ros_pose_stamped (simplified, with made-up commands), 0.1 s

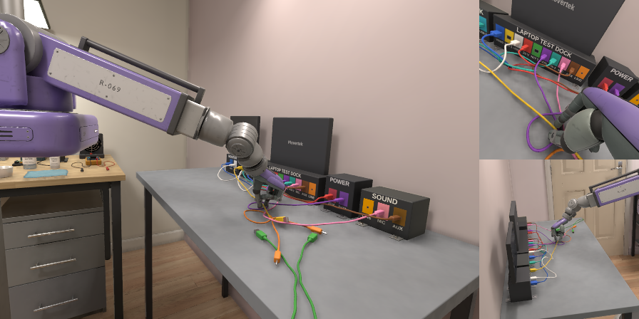R 604 -71 19, -2 25 -97, 99 13 1, 0, tips 16 41 124, 16 61 122, 6 37 88, -9 32 79, -18 33 71. Base. Camera 285 -716 248, 35 93 -14, 94 -34 5
pose: {position: {x: 0.6044, y: -0.0710, z: 0.0188}, orientation: {x: -0.655, y: -0.744, z: -0.089, w: 0.093}}
gripper: {position: 0.0000}
thumb: {thumb_x: 0.0161, thumb_y: 0.0411, thumb_z: 0.1238}
index: {index_x: 0.0158, index_y: 0.0615, index_z: 0.1221}
middle: {middle_x: 0.0062, middle_y: 0.0375, middle_z: 0.0876}
ring: {ring_x: -0.0087, ring_y: 0.0319, ring_z: 0.0786}
little: {little_x: -0.0184, little_y: 0.0325, little_z: 0.0707}
base: {forward: 0.0000, left: 0.0000, turn_left: 0.000}

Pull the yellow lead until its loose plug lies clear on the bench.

thumb: {thumb_x: 0.0154, thumb_y: 0.0473, thumb_z: 0.1220}
index: {index_x: 0.0167, index_y: 0.0580, index_z: 0.1213}
middle: {middle_x: 0.0062, middle_y: 0.0365, middle_z: 0.0866}
ring: {ring_x: -0.0087, ring_y: 0.0314, ring_z: 0.0776}
little: {little_x: -0.0178, little_y: 0.0320, little_z: 0.0706}
